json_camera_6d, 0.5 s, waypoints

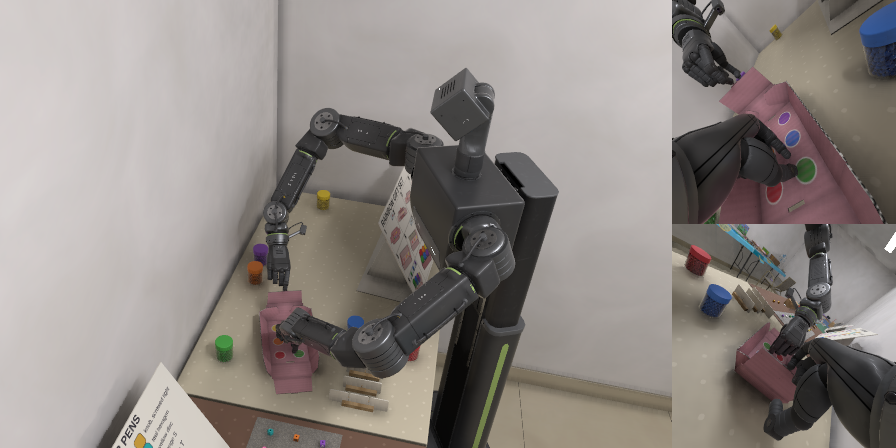R -146 174 1858, -4 91 41, 16 41 -90, 28, tips 13 11 90, 13 68 91, 5 37 63, -8 34 56, -18 33 50. L -113 328 1778, -7 80 59, 24 59 -77, 3, tips 12 -29 105, 13 -51 106, 6 -37 62, -8 -34 56, -18 -33 50. Base. Camera 1335, 6 -81 -59
{"right": {"position": [-0.146, 0.174, 1.858], "rotation": [0.986, -0.035, 0.165, 0.165, 0.409, -0.897], "gripper": 0.028, "thumb": [0.013, 0.011, 0.090], "index": [0.013, 0.068, 0.091], "middle": [0.005, 0.037, 0.063], "ring": [-0.008, 0.034, 0.056], "little": [-0.018, 0.033, 0.050]}, "left": {"position": [-0.113, 0.328, 1.778], "rotation": [0.968, -0.093, 0.232, 0.242, 0.590, -0.770], "gripper": 0.003, "thumb": [0.012, -0.029, 0.105], "index": [0.013, -0.051, 0.106], "middle": [0.006, -0.037, 0.062], "ring": [-0.008, -0.034, 0.056], "little": [-0.018, -0.033, 0.050]}, "base": [0.000, 0.000, 0.000]}

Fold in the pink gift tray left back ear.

{"right": {"position": [-0.147, 0.166, 1.852], "rotation": [0.986, -0.042, 0.162, 0.165, 0.409, -0.898], "gripper": 0.029, "thumb": [0.013, 0.012, 0.090], "index": [0.013, 0.067, 0.091], "middle": [0.005, 0.037, 0.063], "ring": [-0.009, 0.034, 0.055], "little": [-0.018, 0.033, 0.050]}, "left": {"position": [-0.113, 0.337, 1.784], "rotation": [0.968, -0.096, 0.231, 0.243, 0.585, -0.774], "gripper": 0.005, "thumb": [0.015, -0.029, 0.105], "index": [0.012, -0.056, 0.107], "middle": [0.005, -0.037, 0.062], "ring": [-0.008, -0.034, 0.056], "little": [-0.018, -0.033, 0.050]}, "base": [0.000, 0.000, 0.000]}
